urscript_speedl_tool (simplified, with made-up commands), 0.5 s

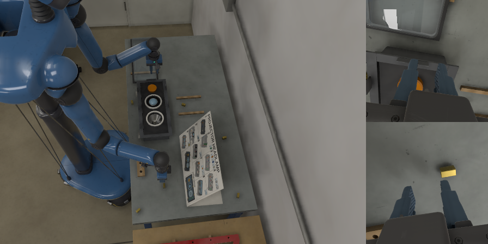R -26 1528 569, 1 100 1, 5 1 -100, 40. L -96 1451 1222, 0 100 -1, 99 0 12, 28. Base. Camera 1587, 5 86 51, 100 -6 0

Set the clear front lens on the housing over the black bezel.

right: speedl(in_tool([0.004, 0.059, 0.017, 0.00, -0.02, 0.00]), a=5)
right: rq_move(147)
left: speedl(in_tool([0.000, 0.000, 0.000, 0.00, 0.00, 0.00]), a=5)
left: rq_move(180)
set_base([0.000, 0.000, 0.000])
